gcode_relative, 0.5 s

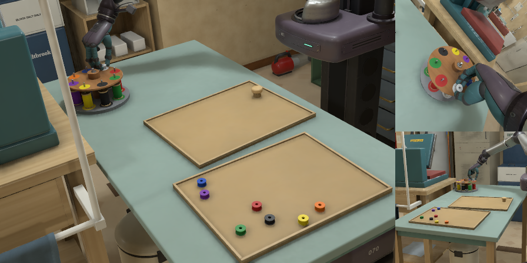R 625 -371 875, 0 0 -100, 95 33 0, 17, tips 15 31 124, 24 62 126, 7 63 125, -10 43 56, -22 42 51. Base. Camera 1058 1156 1501, -38 -77 -51, -87 49 -10

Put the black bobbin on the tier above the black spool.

G91 G1 X-2.3 Y49.3 Z35.1 A0.1 B0.0 C4.9 S29.5
M100 (thumb) 0.0 -5.3 0.3
M100 (index) 0.1 5.6 0.2
M100 (middle) 0.0 5.4 0.2
M100 (ring) 0.4 -2.7 7.8
M100 (little) 0.1 -1.3 5.5
